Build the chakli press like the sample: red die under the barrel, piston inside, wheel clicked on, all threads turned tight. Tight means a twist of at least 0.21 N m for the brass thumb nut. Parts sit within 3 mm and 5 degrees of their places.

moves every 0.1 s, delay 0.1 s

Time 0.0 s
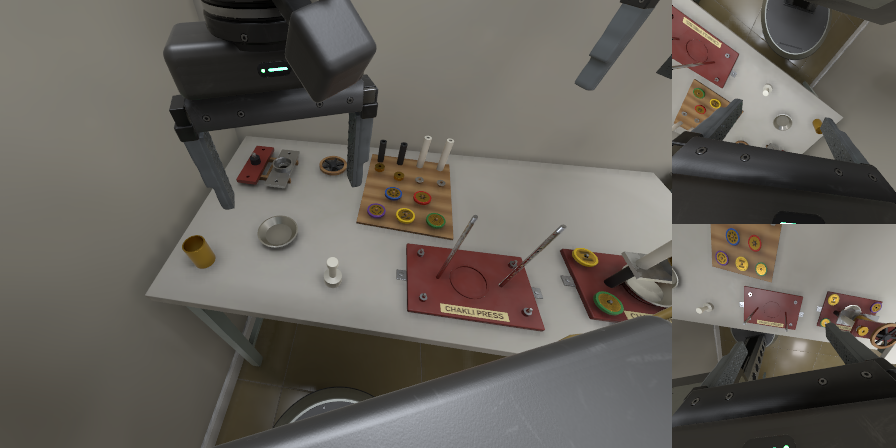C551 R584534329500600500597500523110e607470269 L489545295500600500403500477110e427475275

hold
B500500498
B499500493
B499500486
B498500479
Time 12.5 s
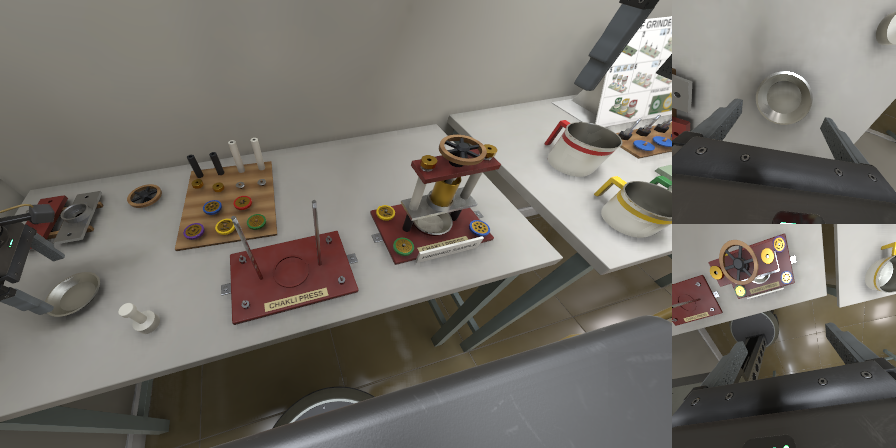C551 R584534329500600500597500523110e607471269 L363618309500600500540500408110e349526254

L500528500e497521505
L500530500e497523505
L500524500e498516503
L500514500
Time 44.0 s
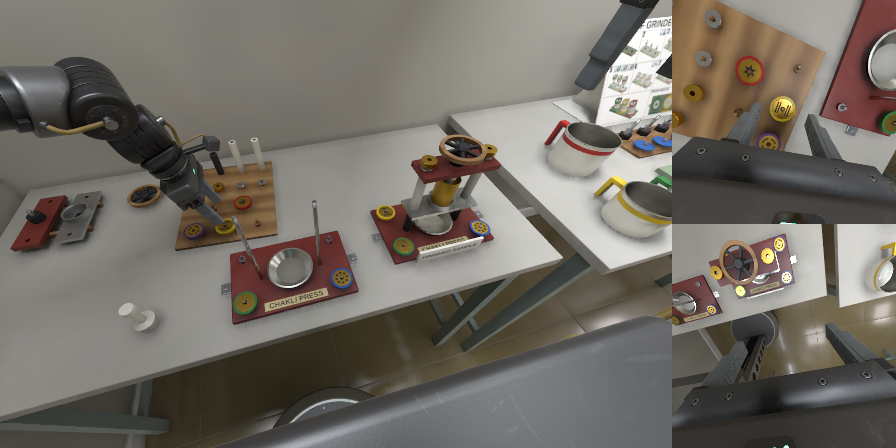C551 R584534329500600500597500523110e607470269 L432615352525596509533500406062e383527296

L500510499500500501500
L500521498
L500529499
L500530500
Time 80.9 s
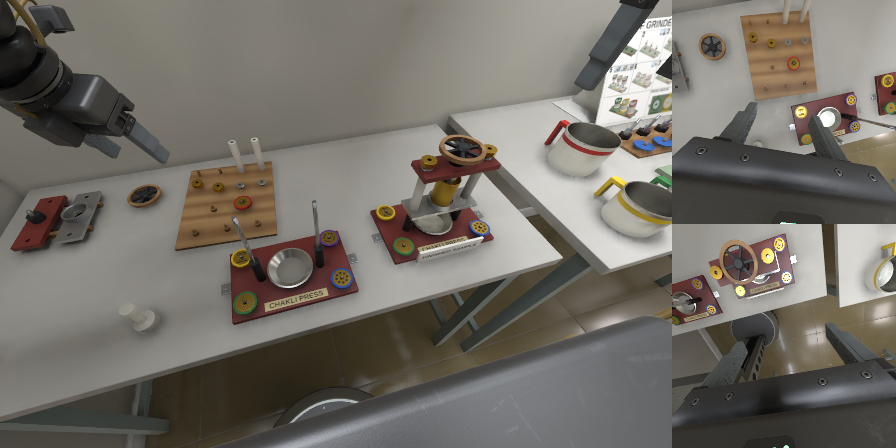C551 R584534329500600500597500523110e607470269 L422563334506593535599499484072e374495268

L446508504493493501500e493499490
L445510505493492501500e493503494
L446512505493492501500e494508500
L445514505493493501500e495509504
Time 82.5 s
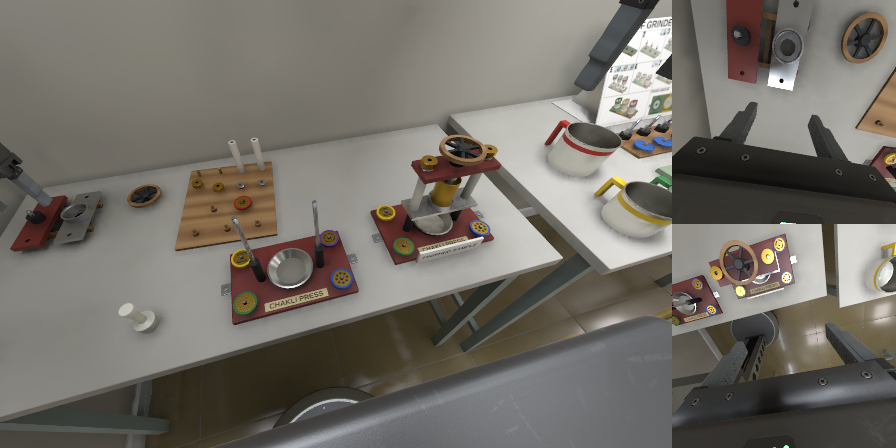C551 R584534329500600500597500523110e607471269 L343600342501600500598499521072e373522286

L500505500
hold
hold
hold
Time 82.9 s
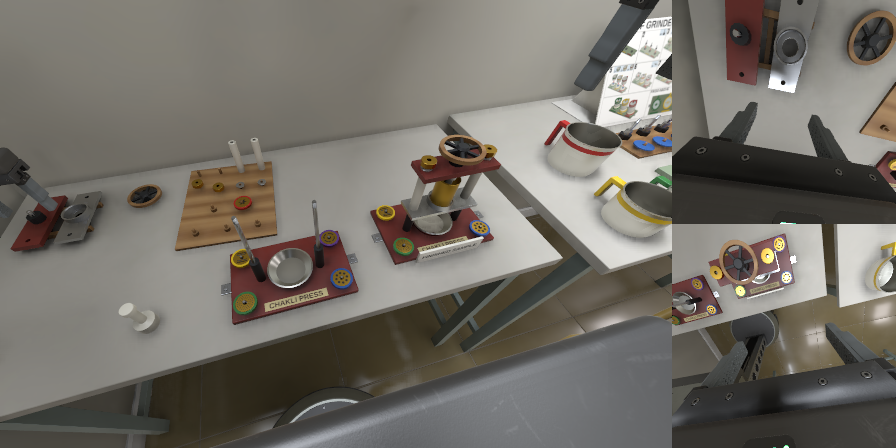C551 R584534329500600500597500523110e607471269 L343603342500600500598500522072e373525287

B501500500
B510500501
B525500502
B539500503
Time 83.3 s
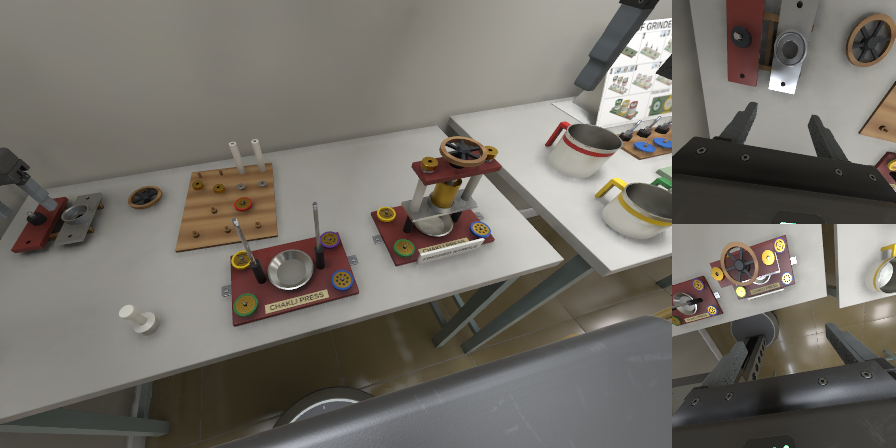C551 R584534329500600501597500523110e607471269 L342602343500600500598500522072e373525287

B545500504
B543500504
B531500503
B515500502
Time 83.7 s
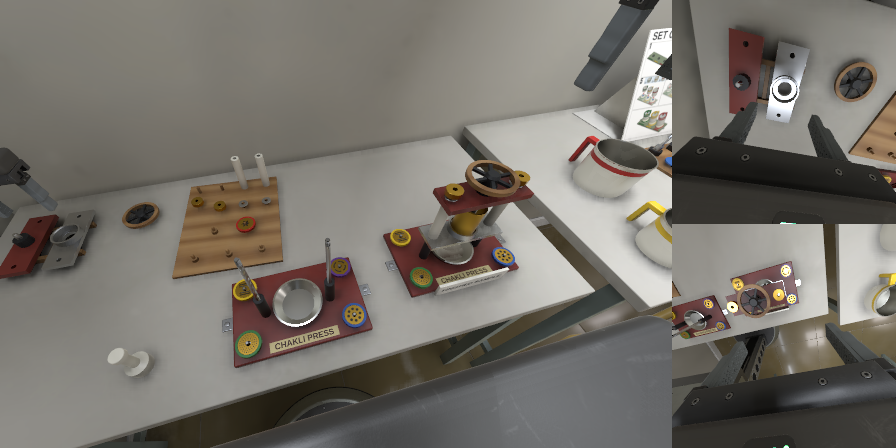C551 R584535329500600499597500523110e608470265 L343604342500600499598500522072e374525283

hold
hold
L501497497501500500500
hold
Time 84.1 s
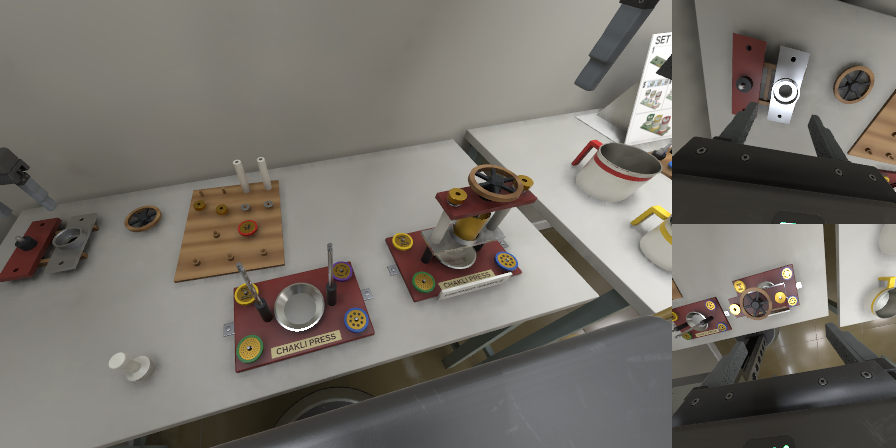C551 R584534329500600500597500523110e606471271 L342602343500600500598500522072e372525289

hold
hold
hold
hold
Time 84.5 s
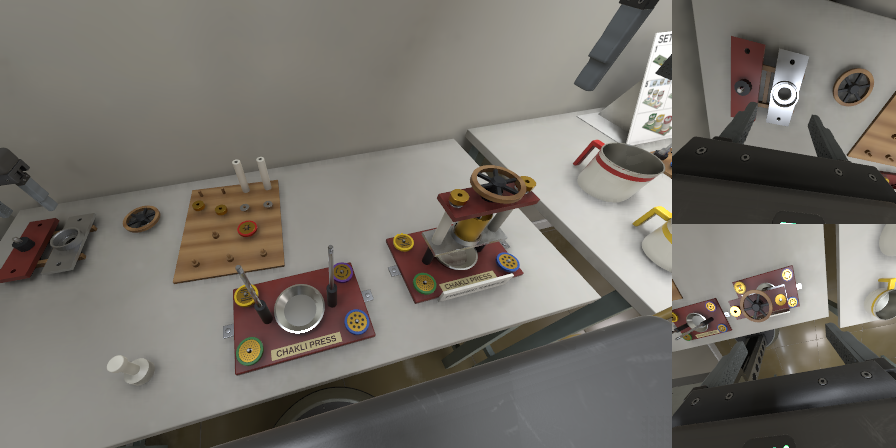C551 R584535329500600500597500523110e607471268 L343603342500600500598500522072e373525286

hold
L500512501
L501522501
L501525499
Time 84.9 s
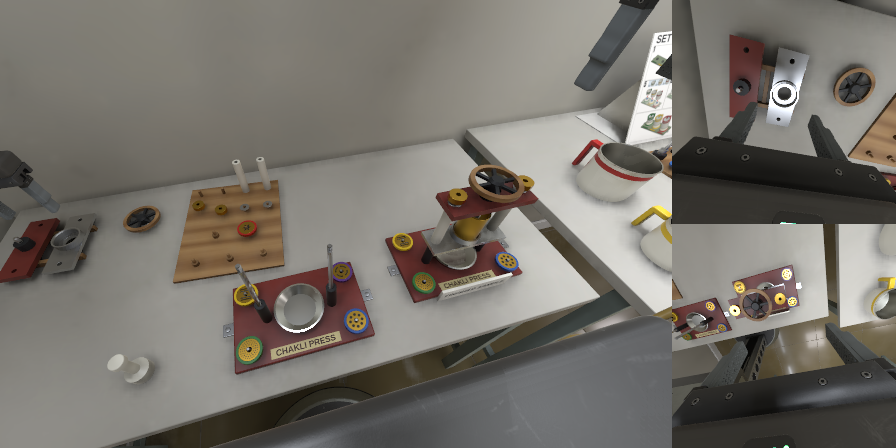C551 R584535329500600500597500523110e607471269 L343606342500600500598500522072e372525286

L500520499e495517501
L500512499e497512501
L500504500
hold
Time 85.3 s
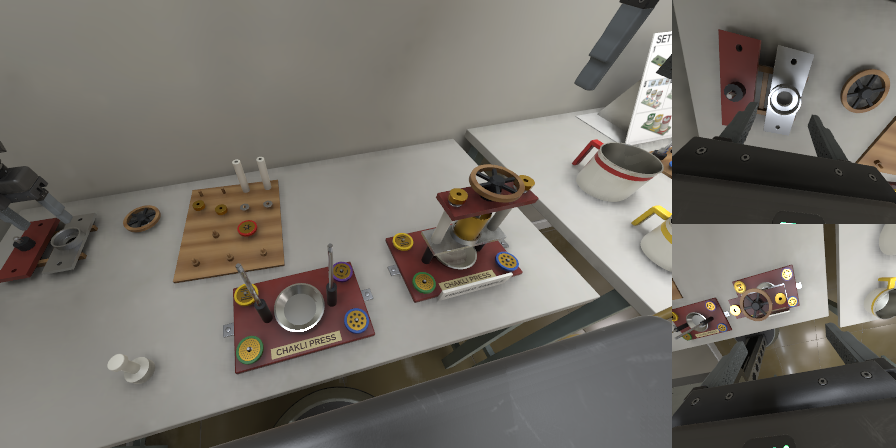C551 R584534329500600500597500523110e607470269 L343613342500600500598500522072e370531287

hold
hold
hold
L500512500
L501524500500499500500
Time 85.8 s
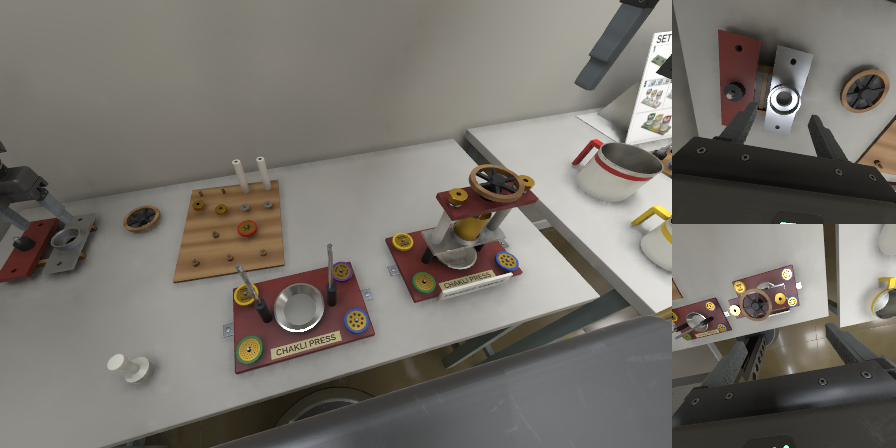C551 R584534329500600500597500523110e607470269 L343613342500600500598500522072e370531286

L501533499
L500535500e497525502
L499529500e497523502
L500517500
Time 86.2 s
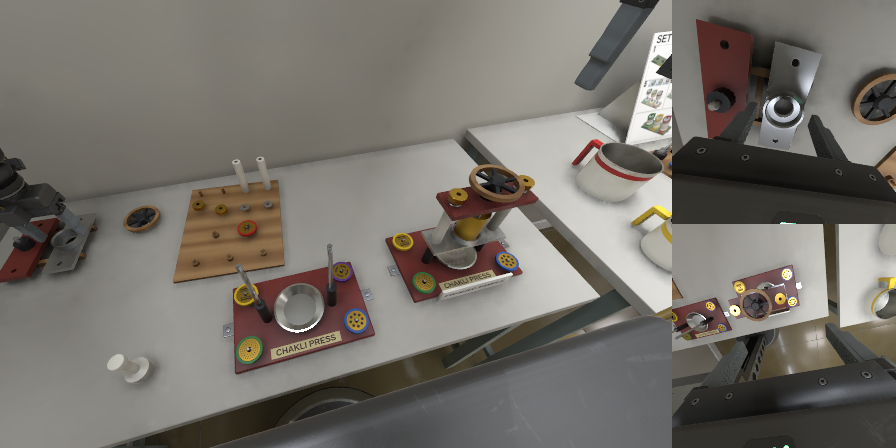C551 R584534329500600500597500523110e607470269 L343625342500600500597500522072e368539287

L500507500
hold
hold
L500499500500500500477
